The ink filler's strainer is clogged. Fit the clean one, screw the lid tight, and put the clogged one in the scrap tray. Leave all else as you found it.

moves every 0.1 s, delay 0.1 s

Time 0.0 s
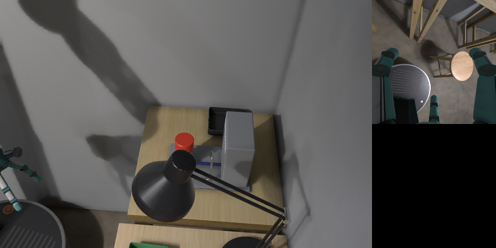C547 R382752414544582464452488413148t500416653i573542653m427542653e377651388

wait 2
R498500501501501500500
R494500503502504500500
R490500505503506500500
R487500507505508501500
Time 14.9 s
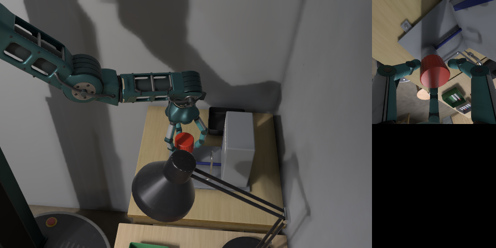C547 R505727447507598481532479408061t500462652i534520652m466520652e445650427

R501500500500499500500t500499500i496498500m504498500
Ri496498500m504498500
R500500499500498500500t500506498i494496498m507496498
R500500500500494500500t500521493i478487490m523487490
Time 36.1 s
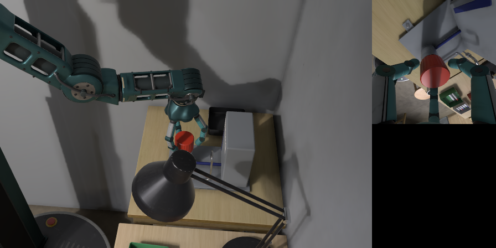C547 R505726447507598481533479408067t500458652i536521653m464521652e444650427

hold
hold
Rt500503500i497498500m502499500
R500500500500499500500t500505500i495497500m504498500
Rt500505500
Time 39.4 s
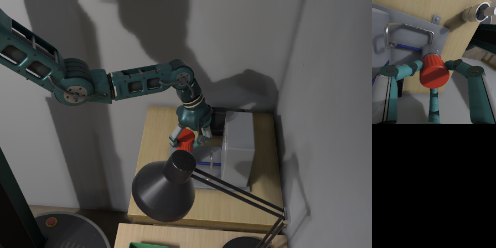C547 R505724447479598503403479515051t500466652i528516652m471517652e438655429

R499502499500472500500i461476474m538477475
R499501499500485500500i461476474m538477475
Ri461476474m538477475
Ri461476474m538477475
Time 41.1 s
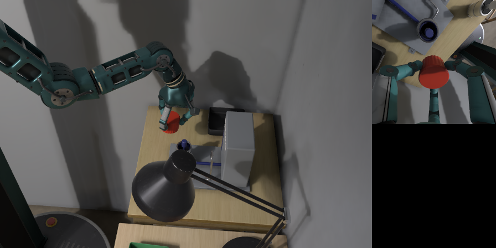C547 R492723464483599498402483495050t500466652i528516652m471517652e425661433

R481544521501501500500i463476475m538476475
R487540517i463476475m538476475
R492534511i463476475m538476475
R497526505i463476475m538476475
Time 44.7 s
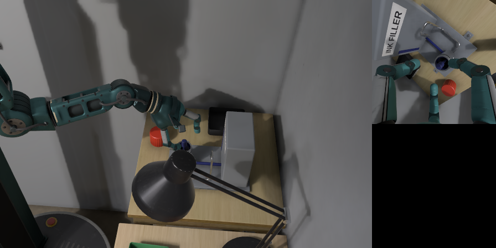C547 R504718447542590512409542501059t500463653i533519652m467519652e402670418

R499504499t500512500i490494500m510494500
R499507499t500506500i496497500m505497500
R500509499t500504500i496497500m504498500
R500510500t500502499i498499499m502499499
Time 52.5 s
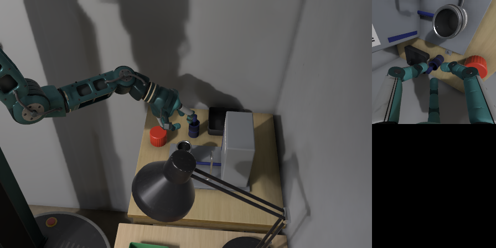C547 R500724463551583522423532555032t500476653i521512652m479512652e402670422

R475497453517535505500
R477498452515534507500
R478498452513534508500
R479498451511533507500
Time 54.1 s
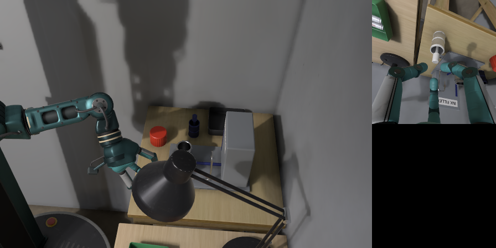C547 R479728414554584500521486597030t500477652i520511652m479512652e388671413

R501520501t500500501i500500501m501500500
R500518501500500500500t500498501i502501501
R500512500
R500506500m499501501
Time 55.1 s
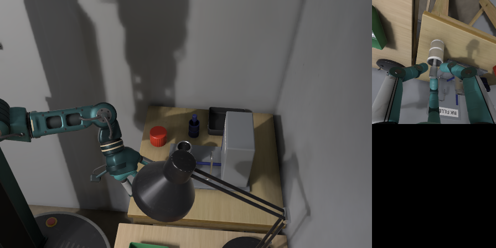C547 R479735414554584500522486597028t500478652i519511652m481511652e390671413

Rt500505500i496498500m504498500
Rt500505500i496498500m504498500
Rt500505500i496498500m504498500
Rt500502499i497498499m503498499
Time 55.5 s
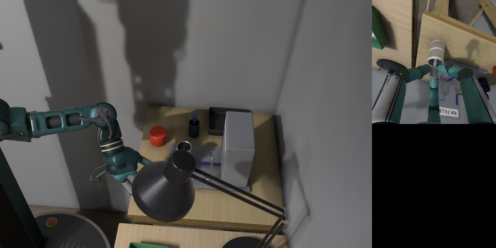C547 R479735414554584500522486597017t500485653i515508653m485509653e390671413

Rt500507496i491495495m509495495
Rt500511494i485492491m515491491
Rt500513493i484491490m516491490
hold
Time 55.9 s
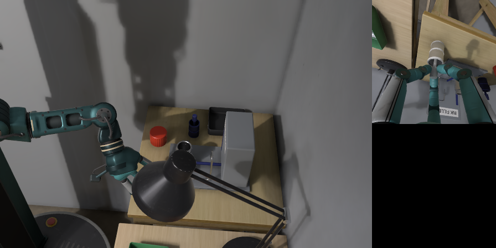C547 R479735414554584500522486597013t500486652i513508652m487508652e390671413

Rm514492492
hold
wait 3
R501497500500500501500
R501491500500500503500
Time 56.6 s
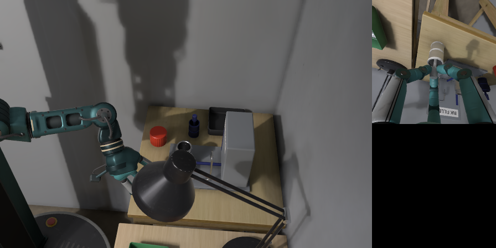C547 R479735414554584500522486597012t500486652i513507652m488507651e390671413

R503482502500499506500
R507474506500498510500
R514468514500496510500
R520464524500494505500
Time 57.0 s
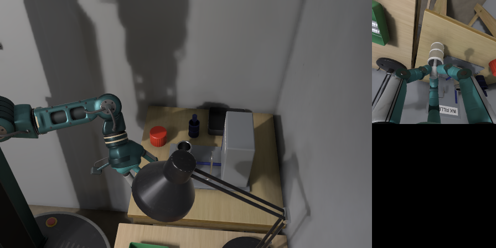C547 R481726416544590501521488597012t500486652i513507652m488507651e397671415

R524463530499493502500
R525464532499492500500
R526467534500492500500
R528472536501491500500
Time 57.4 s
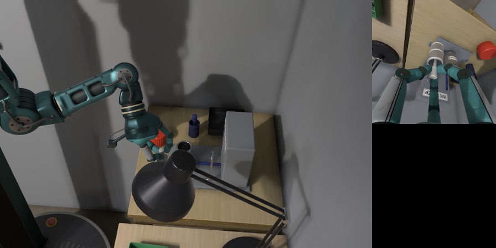C547 R491710430541591505510490599012t500486652i513507652m488507651e411668422

R528483536501491500500
R527497535500492500500
R520507526500494500500
R510512512
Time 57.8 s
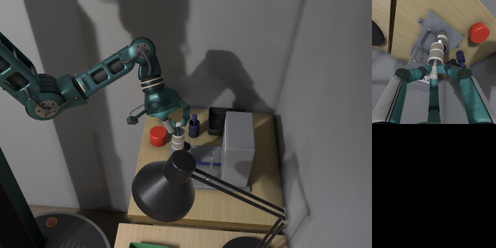C547 R502705444540591510499490599012t500486652i513507652m488507651e420664428

R502510503501498499500i485490491m513492493
R499504499i485490491
R499501498500500500500i485490491
Ri485490491m513492493
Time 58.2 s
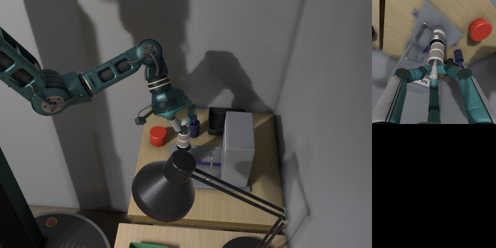C547 R504708447540591512495489599012t500486652i513507652m488507651e422663429

Ri485490491m513492493
R501502501500500499500i485490491m513492493
R501506500500500498500i485490491m513492493
R500508499500500498500i485490491m513492493
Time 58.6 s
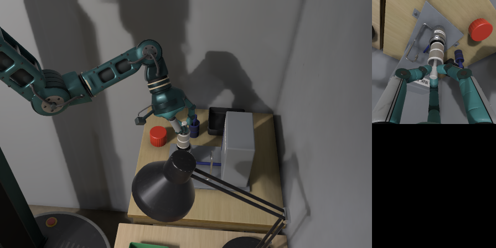C547 R505709447540591511496489599012t500486652i513507652m488507651e422663429

R500508499i485489491m513492493
R499512500i485489491m512492493
R500518500i485489491
R500523500i485489491
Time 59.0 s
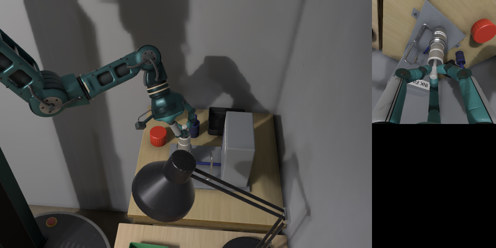C547 R505713447542590511495490599012t500486652i513507652m488507651e421664429

R500526500i486489490
R500524500i486489490
R500518500i486489490
R500513500i486489491
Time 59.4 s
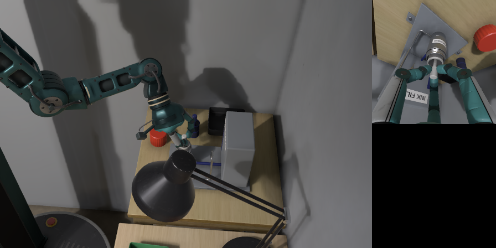C547 R505724447542590511496490599012t500486652i513507652m488507651e421664429

R500509500i486489491m512492493
R500504500i486489490m512492493
R500501500i486489490m512492493
Ri486489490m512492493
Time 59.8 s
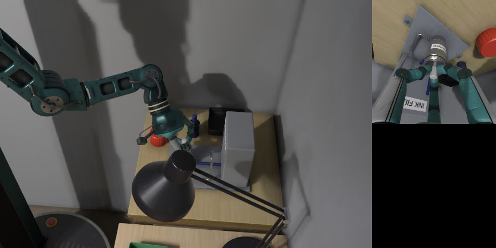C547 R505728447542590511496490599012t500486652i513507652m488507651e421664429

Ri486489490m512492493
Ri486489490m512492493
Rt500506497i493494496m506496497
Rt500499500i500500501m501500500
Ri501500500m499500500
R500500500500499500500t500499500i501501500m499501500
R500497500t500498499i502501499m498501499
R500490500t500498500m498501500
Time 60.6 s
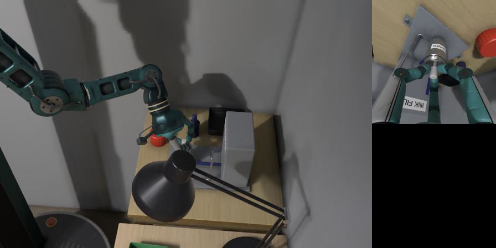C547 R505728447542590512495490599017t500484652i515509652m486508652e421664429

R494481502497494498500t500491500i507504500m492504500
R484475507493484496500t500486501i512507501m488507501
R473479515489474494500t500483500i516509501m484509501
R465490524485466492500t500482500i517510500m483510500
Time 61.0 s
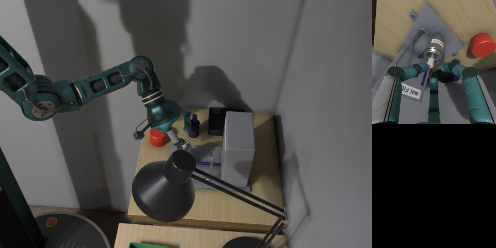C547 R498719450544589513472500596043t500470653i526515653m475515652e411668426

R466503529483463495500t500483500i516509500m484509500
R474514531483462503500i510506500
R484520530483463510500
R492521527484465516500
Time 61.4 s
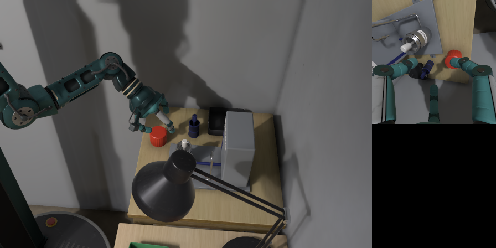C547 R486723463534593512425519563077t500453653i540523653m460523652e403669425

R497519523486466520500
R499517518489466523500
R500515514492467524500
R501512510495469523500
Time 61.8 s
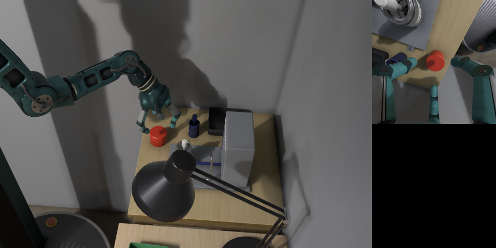C547 R484731472497600503401496515078t500453653i541523653m459524652e416665433

R501510506497475519500
R500509503499483512500
R499506501501491506500
R500502500501496502500
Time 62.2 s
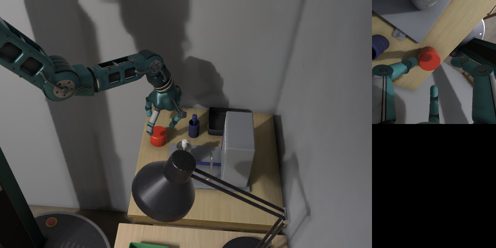C547 R484735474477597497404476488078t500453653i541523653m459524652e427659438

hold
hold
hold
R500507500t500505500i496498500m504498500
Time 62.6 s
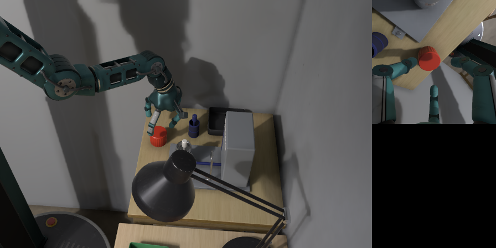C547 R484735473476597497404476487078t500453653i541523653m459524652e427659438

R501515500t500504499i495497499m505497499
R501523500t500502500i498499500m501499500
R501527500t500502500i498499500m502499500
R500524500t500507499i492495499m508495499
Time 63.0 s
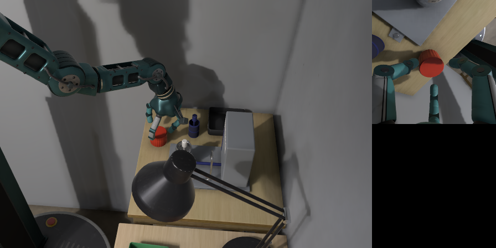C547 R484743473476597496404476487071t500456652i537522652m462522652e429657439

R501517500t500502500i497499500m502499500
R500509500t500499500i501501500
Rm497502501
R500500500
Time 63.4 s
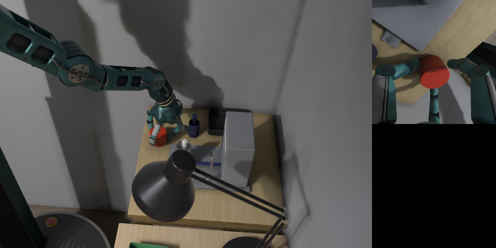C547 R484749473476597497404476487066t500458652i535520652m465520652e435652443

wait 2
Rt500502500i498499500m502499500
Rt500504500i496498500m504497500
Rt500504500
Rt500504500i496498500m504497500
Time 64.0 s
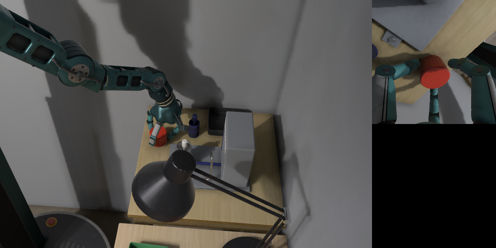C547 R484749473476597497404476487062t500461652i534520652m466519653e435652443

Rt500504500i496498500m504497500
R500499500t500504500i496498500m504497500
R500493500500500499500t500501500i499500500m501499500
R501484499500500497500t500513496i484491494m517490493
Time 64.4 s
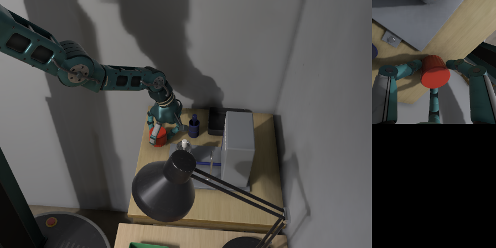C547 R484748474477597497404477487056t500463653i531518652m469518653e433654442

R504472493500501497500t500526490i469482484m532482483
R509461487501502498500t500534484i460477475m541476474
R516454482501503499500m539477475
R521453479500503500500
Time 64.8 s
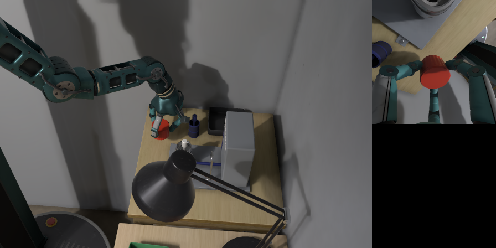C547 R488732469481598498402481490051t500466652i529517651m472516651e426660435

R524454476499504501500
R524458473500503501500
R526470466
R526485462
